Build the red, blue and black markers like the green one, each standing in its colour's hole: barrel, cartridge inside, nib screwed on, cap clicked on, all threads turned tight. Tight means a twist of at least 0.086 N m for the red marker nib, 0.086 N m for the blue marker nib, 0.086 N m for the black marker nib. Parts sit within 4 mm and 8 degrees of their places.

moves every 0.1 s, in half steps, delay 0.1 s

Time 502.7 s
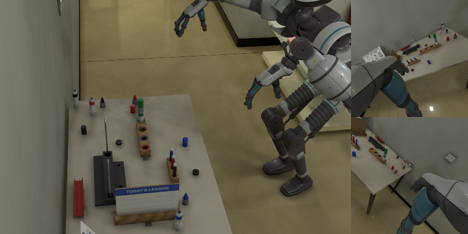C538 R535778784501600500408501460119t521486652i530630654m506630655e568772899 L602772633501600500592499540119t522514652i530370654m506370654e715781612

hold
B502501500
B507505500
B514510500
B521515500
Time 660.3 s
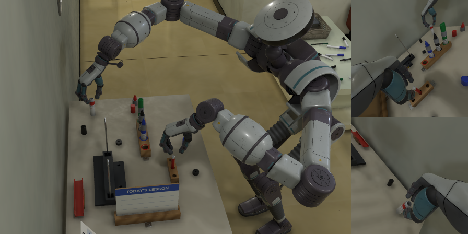C538 R418820691500600500415500448032t522532653i533584655m509584655e508751797 L515810597500600499600500491022t521463653i534421655m509421655e630785528

Rt500505500i500494500m500495500
R498502499i500494500m500495500
Rt500504500i500494500m500495500
Rt499503500i500494500m500495500
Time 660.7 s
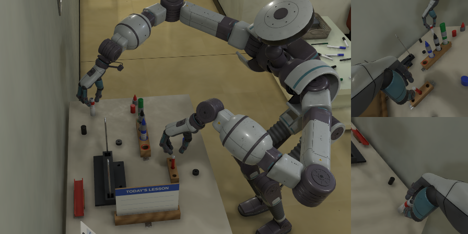C538 R418822691500600500415500448021t522536653i533578655m509579655e508752797 L515810597500600499600500491022t521463653i534421655m509421655e630786528

Rt499503500i500494500m500495500
Rt500499500i500498499m500494499
Rt501503499i500498499m500499499
Rt501508498i499497499m500498499
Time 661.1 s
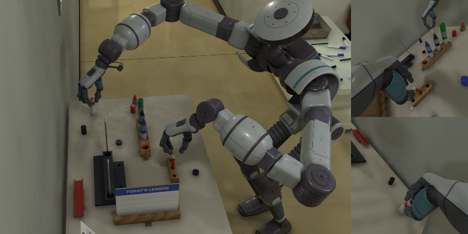C538 R418822691500600500415500448017t521536654i534573655m509574655e508752797 L515810597500600499600500491022t521463653i534421655m509421655e630786528

Rt501511497m500499498
Rt500508498m500498499
Ri500495498m500496498
hold
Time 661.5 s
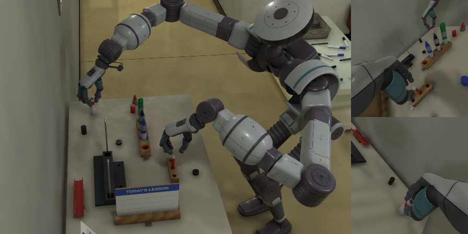C538 R418822691500600500415500448015t522539653i533574655m509575654e508752797 L515810597500600499600500491022t521463653i534421655m509421655e630786528

Rt500507499
R500498500
Rt501509498i499496499
hold
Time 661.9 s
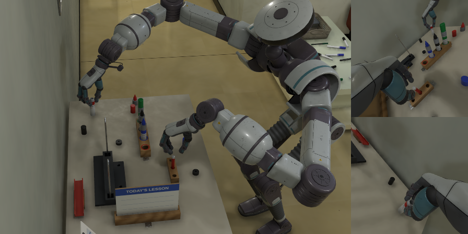C538 R418822691500600500415500448015t521538653i534573654m509574654e508752797 L515810597500600499600500491022t521463653i534421655m509421655e630786528

hold
R508484492 L497512501
R517466481500498500500t501507498 L495524502
R537456460500492500500m499497499 L494534499
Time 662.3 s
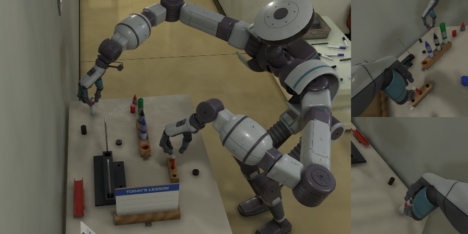C538 R419819689500600500415500447015t522539653i534573655m509574654e509751797 L514813597500600500600500491022t521463653i534421655m509421655e630787528

R559458441500488500500i499496499e497474486 L494538499
R569460432500488500500t501506499 L496534500
R571458428500488500500m500497499 L498524499i500501500m500502499
R571458428500488500500 L500514500t500496500i500505500m500506499
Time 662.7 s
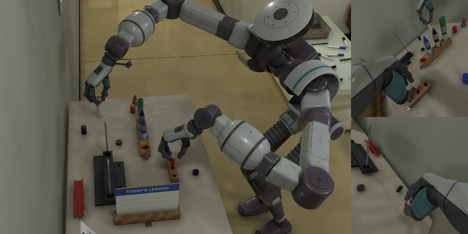C538 R433809675500600500420500440015t522538653i534573655m509574654e508746793 L513820597500600500600500491022t521463653i534421655m509421655e630790529

R571458428501488498500e493470471 L502508501m500505500
R571460428501488498500e493466466 Li500505500m500504500
R571460428500488500500 Lt500497500i500505500m500504500
R571460428500488500500 Lt500497500i500505500m500505500
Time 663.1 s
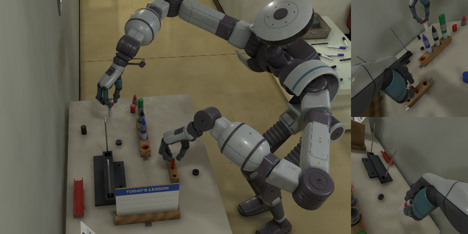C538 R449800659499600500426500433015t522538653i534573655m509574654e506740787 L514821597500600499600500491012t522459653i534427655m509427654e630790529

R570460430501488498500 Li500505500
R571460428499488497500e493468456 Lt500497500i500505500m500505500
R571462428498488499500e495466456 Lt500497500i500505500m500505500
R573468427500486500500e493472451 L500500500t500501500i500503500m500502500
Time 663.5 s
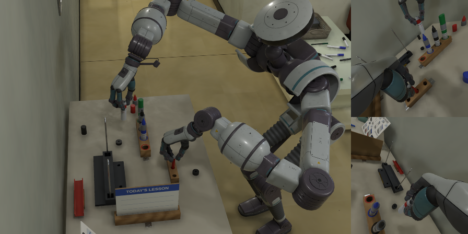C538 R464792644500600500432500427015t522538653i534573655m509574654e505733777 L513821597500600499600500491004t522457653i534432655m509433655e630790529

R573480427500484500500e491478446 Lt500497499i499501499m500500499
R568506429501484498500 Lt500494498i499501498m500501498
R560534437501484498500 Li499501499
R544566454498484499500 Li500503499m500503499
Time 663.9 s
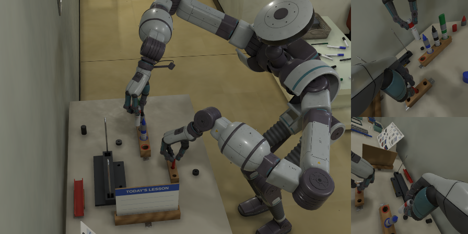C538 R478791630500600501440501420015t522538653i534573655m509574654e502731765 L514821597500600499600500491003t522456653i533432654m509433654e630790529

R525580472498486499500e485532478
R512572488498490499500
R506550496498494499500
R502524501t500506499m500498500
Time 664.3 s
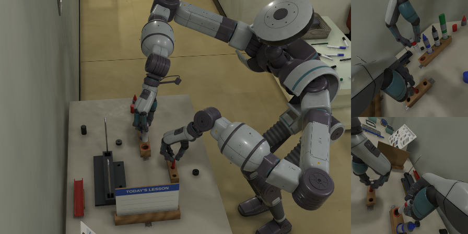C538 R483806625500600501448500415015t522538653i534573655m509574654e499738762 L513821597500600499600500491002t522456652i534433654m509433654e630790529

hold
R500500500
hold
R500502500
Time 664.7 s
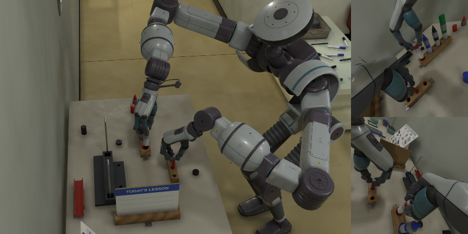C538 R483808625500600500448500414015t522538654i534573655m509575655e499738762 L513821597500600499600500491002t522456652i534433654m509433654e630790529

R497510501
R496520500
R496524500
R498524499t500505498i499497499m500498499
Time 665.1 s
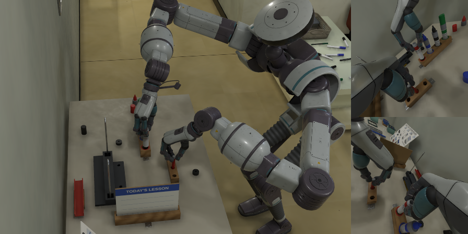C538 R482811625500600500448500415015t522538654i534573655m509575655e499740762 L513821597500600499600500491002t522456652i534433654m509433654e630790529

R498530499t500502500i500499500m500499500
R500536500t500499500i500501500m500501500
R499534502e497510497
R500524500t500499500i500501500m500501500
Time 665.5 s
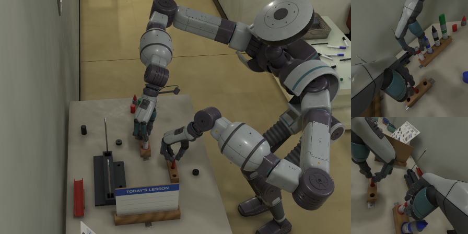C538 R482818625500600500448500414017t521537654i534574655m509575655e498743762 L513821597500600499600500491002t522456652i534433654m509433654e630790529

R500512500t500499500i500501500m500501500
Rt500497500i500503500m500504500
R500500500t500494500i500508500m500507500
Rt500496500
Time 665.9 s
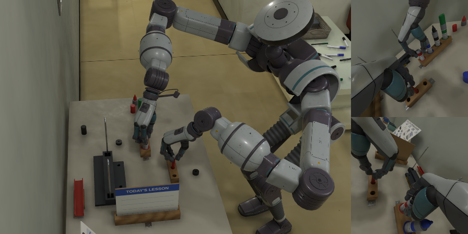C538 R482820625500600500448500414022t521535654i534576655m509578655e498744761 L513821597500600499600500491002t522456652i534433654m509433654e630790529

Rt500499500
hold
Rt500502499m500500499
R500498500t500498499i500502499m500502499
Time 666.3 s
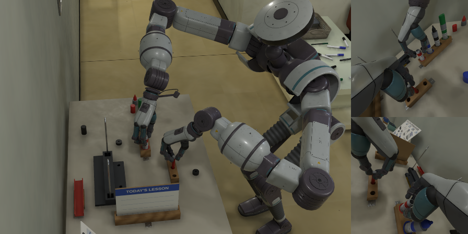C538 R482820625500600500448500414029t521533653i534583655m509583655e498744761 L513821597500600499600500491002t522456652i534433654m509433654e630790529

R500492500t500498500
R500478500
R500462500m500501500 L500498500
R499442502 L500482500
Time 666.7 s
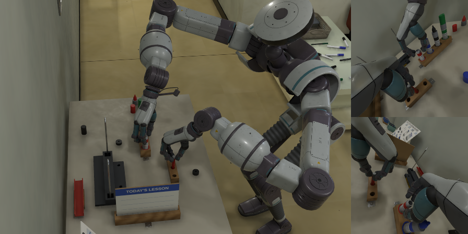C538 R482816625500600500448500414033t521531653i534585654m509585654e498742762 L513821597500600499600500491002t522456652i534433654m509433654e630790529

R500428504500504500500e512460507 L499460502
R498416519500508500500 L488442512
R496412535502510501500 L473432527500502500500e445472511
R490428563500514500500 L451430546501506498500e419470519
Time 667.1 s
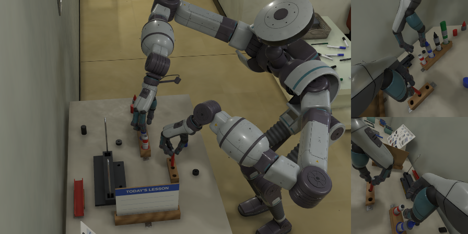C538 R482798629500600500444500417034t521531653i534585654m509585654e502733766 L511809600500600500600500490002t522456652i534433654m509433654e624786529

R487450586500516500500 L438436558500506500500e401474531
R483476599501516498500 L431442564500506500500t501495499e399476537
R483490604501514498500 L431440564500506500500
R485502605500512500500e526542594 L433440563500506500500
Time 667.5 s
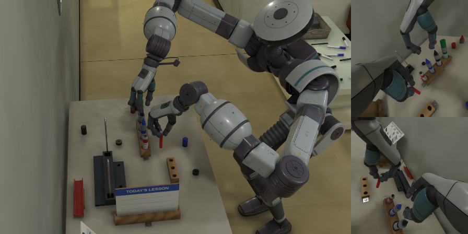C538 R478791649500600500435500424034t521531653i534585654m509585654e508733785 L496796613500600500599500485002t522455653i534433654m509433654e602781537

R486502603500512500500e528548591 L436444562499506502500
R483506604503512499500 L448462549499506502500
R483504604503512499500 L466482533
R486504603502514501500 L483496514
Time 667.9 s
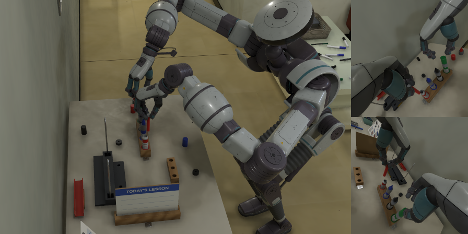C538 R475792672500600500428500430034t521531653i534585654m509585654e515742804 L485787623501600500598499482002t522455653i534433654m509433654e588776545

R486504603500514500500
R486506603500512500500e550546576
R486512603503512499500 L502500501
R485526600503514499500
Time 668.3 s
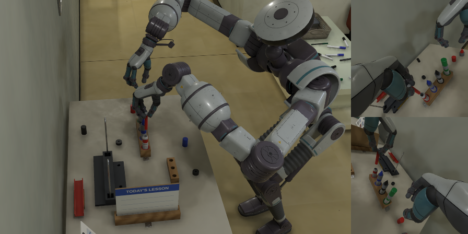C538 R472794695500600500422500438034t521531653i534585654m509585654e526751821 L484787624500600500598500482002t522455653i534433654m509433654e587776546

R483538593500516500500
R487556579500516500500
R492568564503514499500 L500500500
R493578545503514499500
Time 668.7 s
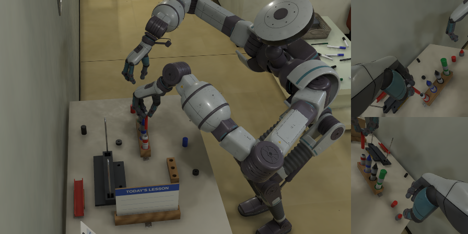C538 R469807714500600500414500448034t521531653i534585654m509585654e537760833 L484787624500600500598500482002t522455653i534433654m509433654e587776546

R494584528500512500500e521518516
R498572514500508500500
R499550506500506500500
R499528502
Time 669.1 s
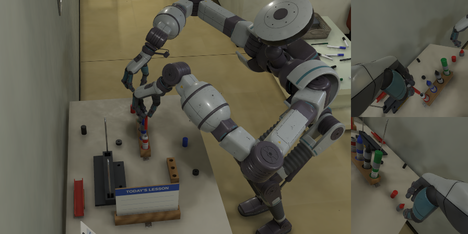C538 R468820717500600500411500453034t521531653i534585654m509585654e539763835 L484787624500600500598500482002t522455653i534433654m509433654e587776546

R500510500
Lt499496499
hold
R498500499 L500502500
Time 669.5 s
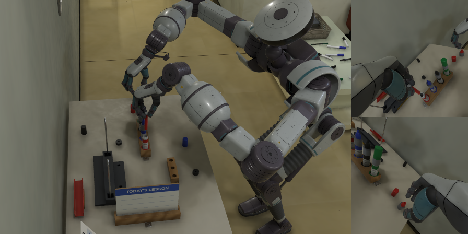C538 R469822717500600500411500454034t521531653i534585654m509585654e539763835 L484787624500600500598500482002t522456653i534433654m509433654e587776546

R494508493 L500516500
R490520487 L502532501
R490532487 L500536500
R493538490 L499532497
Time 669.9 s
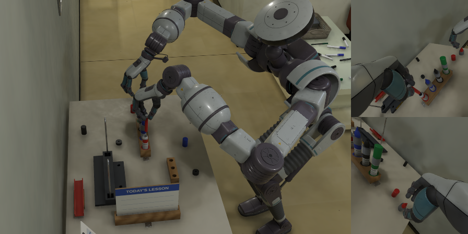C538 R467825715500600500411501454034t521531653i534585654m509585654e537764833 L485793624500600500598500481002t521456653i534433654m509433654e588779545

R497540497 L495524498
R500540500 L495518498
R500538500 L496518498e503502499
R500530500t500503500m500499500 L498524499
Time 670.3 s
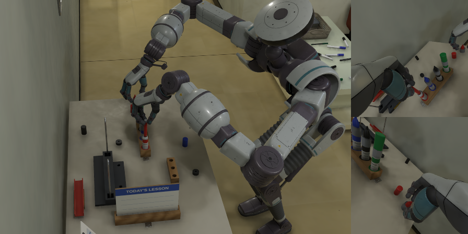C538 R466834714501600500411501454034t521531653i534585654m509585654e536766832 L484797624500600500598500482002t521456653i534433654m509433654e589781545

R500518500t500506500i499497501m500495500 L498534499
R500508500t500506500 L499548502
R500502500t500505500i500496500m500495500 L499554502
Rt500505500i500494500m500495500 L499554502
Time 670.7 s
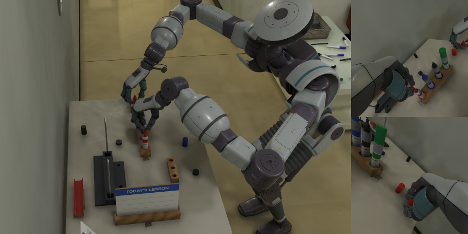C538 R466837714500600500411500454024t521537653i533582655m509580654e536766832 L483807624500600500598500482002t521456653i534433654m509433654e590786545

R500500500t500505500i500494500m500495500 L499542502
Rt500502500i500495500m500498500 L499528502
Ri500498500 L500512500
Rt500505498i500498499m500498499 L502504501
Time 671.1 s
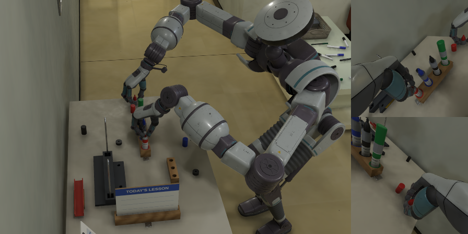C538 R466837714500600500411500454019t521538654i534577655m509578655e536766832 L483813624500600500598500482002t521456653i534433654m509433654e591790545

Rt501508498i499497499m500497499
Lt501495499
Ri499496499m500496499 Lt501496499m500502499
Lt500499500i500501500m500501500
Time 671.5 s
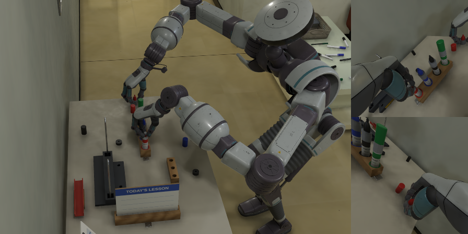C538 R466837714500600500411500454017t522539653i533577655m509577655e536766832 L483813624500600500598500482002t522456653i534433654m509433654e591790545

L500498500t500501500i500499500m500499500
hold
Lt500501500i500499500m500499500
L497500501t500501500i500499500m500499500
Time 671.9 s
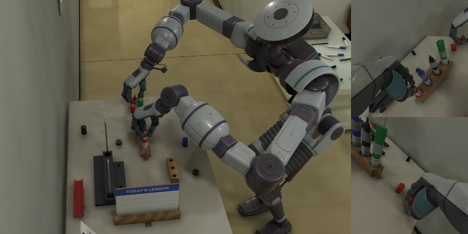C538 R466837714500600500411500454017t522539654i533577655m509577655e536766832 L483813624500600500598500482005t522457653i534432654m509432654e591790545

Lt500503500i500497500m500497500
L497498501t500506500i500490500m500491500
L496494500t500510500i500486499m500485499e498490499
L497480501t500507500i499486499m500485499
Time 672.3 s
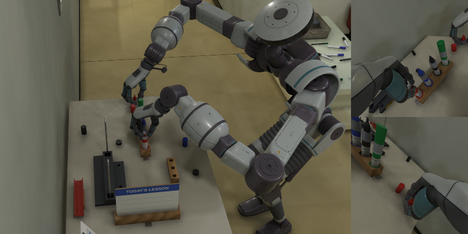C538 R466837714500600500411500454017t522539654i533577655m509577655e536766832 L483813624500600500598500482019t521462653i534423654m509423654e590789545

L500464500t500500501i499498500m500498500
L507462499497506503500t500501500i500500501m500501501
L512474499495512507500t500503500i500499501m500500501
L512486499493520512500t500503499
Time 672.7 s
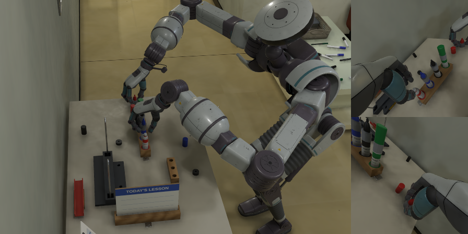C538 R466837714500600500411500454017t522539654i533577655m509577655e536766832 L484806624497600498597502477027t521466653i534419654m509419654e591786544

L510496498490526518500t500502500i500498500
L508500497489530519500
R500498500 L509502500489530519500
R500482500500498500500 L509502500489528519500e531506483
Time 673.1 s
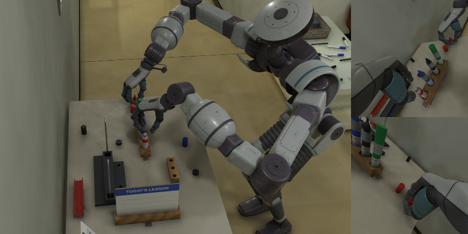C538 R466837714500600500411500454017t522539654i533577655m509577655e536766832 L485805623483598492589512457031t521468653i534417654m509416655e597788541

R500460500500494500500 L509504500488528519500e529504484
R502430496500490500500e507482505 L510504498488530517500e531506485
R502408495500486500500e504478502 L510504498490530518500
R503396484500482500500e498476495 L510504498489528519500
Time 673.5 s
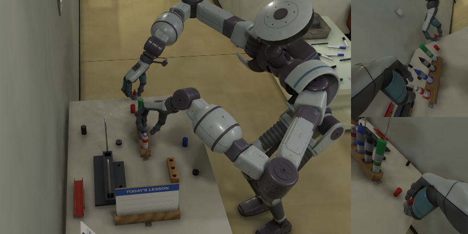C538 R467820713500600500416500446017t522539654i533577655m509577655e537763833 L487806623465593489573520435031t521468653i534417654m509416655e603789538

R505398474502480501500e490470489 L510506498489528519500
R507402459500478500500 L510506498490530518500
R509408445501478498500 L509506495490530518500
R512424429501476498500 L509506495488530519500
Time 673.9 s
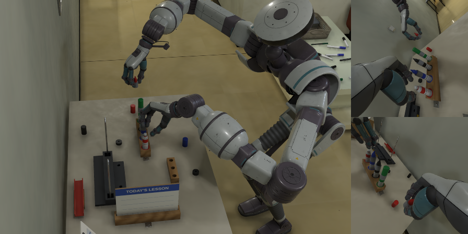C538 R468801705500600500424500435017t522539654i533577655m509577655e532756829 L488806623452587491556523420031t521468653i534417654m509416655e610791535

R515438415500476500500 L509506495488528519500
R518458405500476500500e448464438 L510508498490528518500
R517472401500476500500e448460429 L511508496490530518500
R517484396500478500500t499507498i500497499 L509506495490530518500
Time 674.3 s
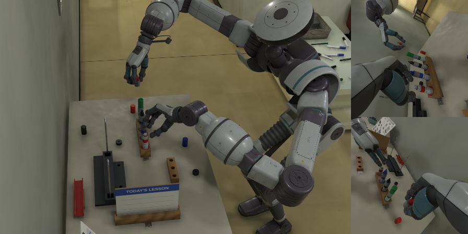C538 R472790682500600501439501420017t522539654i533577655m509577655e521748815 L490808622437577496531521407031t521468653i534417654m509416655e616793533

R518496394500480500500 L509508495490530518500
R518504394498482499500e451484422 L507508494488530519500
R520510395498482499500e455480417 L506508496488528519500
R520510395499482502500 L506506496489528519500
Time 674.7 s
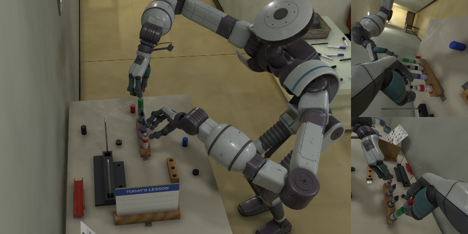C538 R476791659500600501451501413017t521539653i534577655m509577655e510744797 L491808622427568505508516402031t521468653i534417654m509416655e620795532

R520510395499482502500 L507510494488530519500
R518512394498482499500e464494412 L507508494488530519500e508516501
R519514397498482499500e468494409 L506510496488530517500e505518502
R518518405497482501500e471502415 L504508495488530519500e502522505
